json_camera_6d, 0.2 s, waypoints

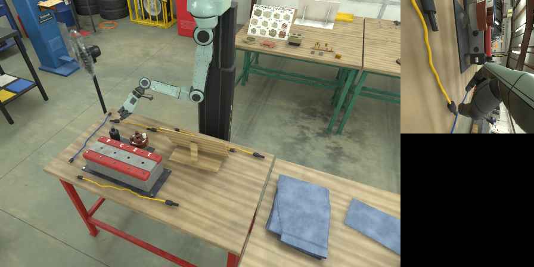R -514 -120 1803, -69 48 54, -11 67 -73, 23, tips 20 27 148, 20 85 150, 8 53 89, -13 48 79. Base. Camera 1186, -2 -74 -67
{"arm": {"position": [-0.514, -0.120, 1.803], "rotation": [0.717, 0.563, 0.411, -0.107, 0.671, -0.733], "gripper": 0.023, "thumb": [0.020, 0.027, 0.148], "index": [0.020, 0.085, 0.150], "middle": [0.008, 0.053, 0.089], "ring": [-0.013, 0.048, 0.079]}, "base": [0.000, 0.000, 0.000]}

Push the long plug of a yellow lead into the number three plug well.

{"arm": {"position": [-0.549, -0.099, 1.840], "rotation": [0.715, 0.566, 0.411, -0.108, 0.671, -0.734], "gripper": 0.023, "thumb": [0.020, 0.027, 0.148], "index": [0.020, 0.085, 0.150], "middle": [0.008, 0.053, 0.089], "ring": [-0.013, 0.048, 0.080]}, "base": [0.000, 0.000, -0.001]}
